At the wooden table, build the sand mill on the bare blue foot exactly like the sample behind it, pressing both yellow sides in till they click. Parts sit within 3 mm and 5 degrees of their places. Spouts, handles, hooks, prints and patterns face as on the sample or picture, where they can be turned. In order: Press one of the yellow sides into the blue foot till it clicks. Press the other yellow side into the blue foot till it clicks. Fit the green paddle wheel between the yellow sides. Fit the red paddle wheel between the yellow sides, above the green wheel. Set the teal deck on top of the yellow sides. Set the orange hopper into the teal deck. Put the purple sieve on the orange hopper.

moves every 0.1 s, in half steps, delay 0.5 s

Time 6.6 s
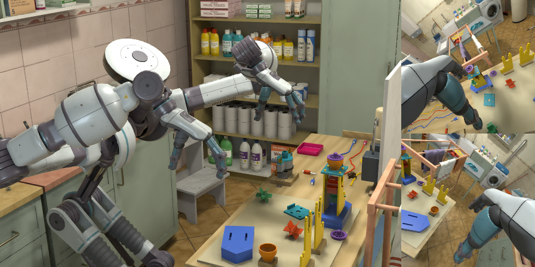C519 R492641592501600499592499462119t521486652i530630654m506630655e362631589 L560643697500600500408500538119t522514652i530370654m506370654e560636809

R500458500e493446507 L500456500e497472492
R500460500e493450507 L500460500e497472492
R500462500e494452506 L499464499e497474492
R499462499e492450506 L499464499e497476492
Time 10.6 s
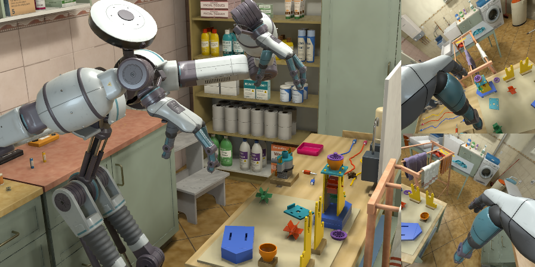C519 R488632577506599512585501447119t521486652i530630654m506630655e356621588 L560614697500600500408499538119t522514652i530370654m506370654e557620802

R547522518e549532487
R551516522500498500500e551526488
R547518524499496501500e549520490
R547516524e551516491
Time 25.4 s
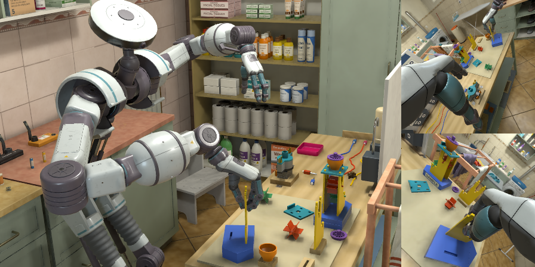C519 R528695639506600496597493477000t521545653i532564655m506567654e404651582 L546649794500600500461500592119t522514652i530370654m506370654e478621911

R500500500m500501500
R500490500t500497500i500503500m500504500
R500478500t501493500i500509499m500508500
R500458500t501490500i499517501m500510500
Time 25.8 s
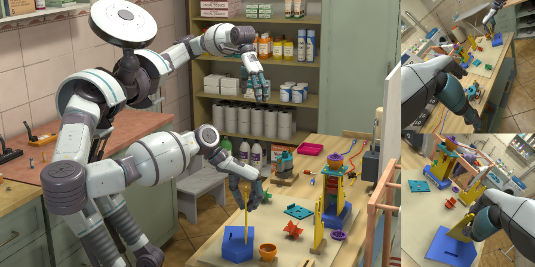C519 R528696639506600496597493477003t521543653i532565655m506569655e404651583 L546649794500600500461500592119t522514652i530370654m506370654e478621911

R500442500t500489500i499515500m500511500e507474496
R500424500t500489500i499512500m500511500
R503416500t500493500i499507499
R514430497501502501500t500498500
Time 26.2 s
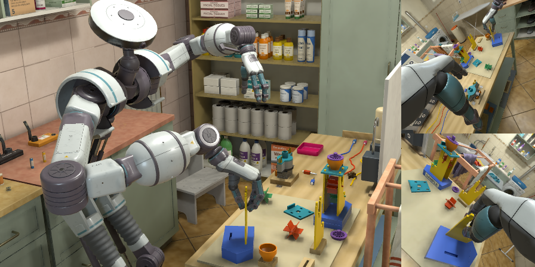C519 R528695639506600496597493477007t521541653i532567655m506571654e404651582 L546649794500600500461500592119t522514652i530370654m506370654e478621911

R531454494501506501500t500501500
R561474484501510501500t500502500
R587484479501512501500e582502513
R603494475501514501500e592504517
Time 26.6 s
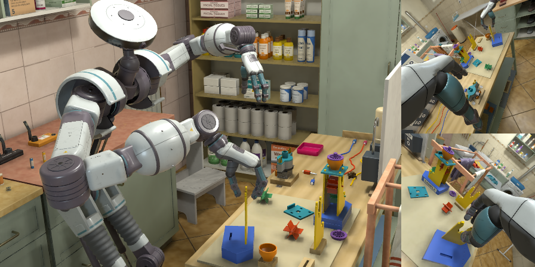C519 R528680639506600496597493477038t521527653i531586655m506586654e406645582 L546649794500600500461500592119t522514652i530370654m506370654e478621911

R607500476501514501500e594506522
R607506476501514501500e592512526
R606506475500514500500e591506530
R606514475500514500500
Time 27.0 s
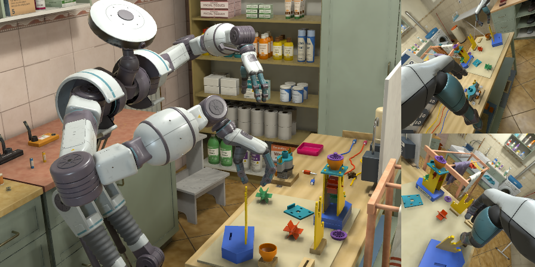C519 R537673637505600497596494473039t522528653i530588655m506587655e413645582 L546649794500600500460500592119t522514652i530370654m506370654e478621911

R603518475500514500500
R592524478500512500500
R572522481499510499500
R545520488500506497500
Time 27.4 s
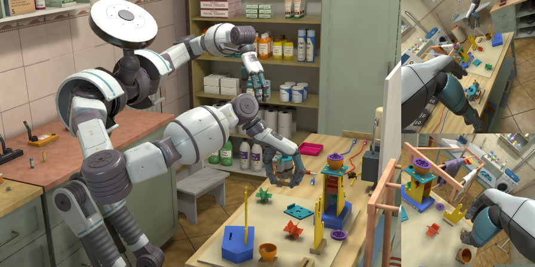C519 R561673632503600499593497462038t522529653i530588655m506587655e436646588 L546649794500600500460500592119t522514652i530370654m506370654e478621911

R521514493
R506510497
R501504499499502499500e499496499
R500502500
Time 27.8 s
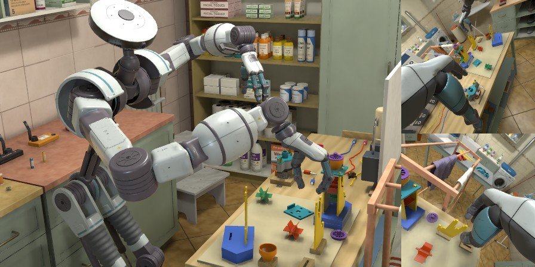C519 R578676628501600500589499455038t522529653i530588655m506587655e448648593 L546649794500600500460500592119t522514652i530370654m506370654e478621911

hold
R500504500t500501500i500498500m500498500
R500518500t500505500i500495500m500495500
R499536499i500495500m500495500
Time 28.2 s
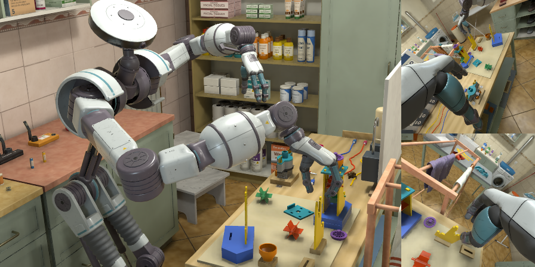C519 R582679626502600500589498454038t522529653i530588655m506587655e453650596 L546649794500600500461500592119t522514652i530370654m506370654e478621911

R499556499t500504500i500494500m500495500
R501562499t500504500i500494500m500495500
R501564501i500494500m500495500e493524501
R500558500t499504500i500494500m500495500e493520501
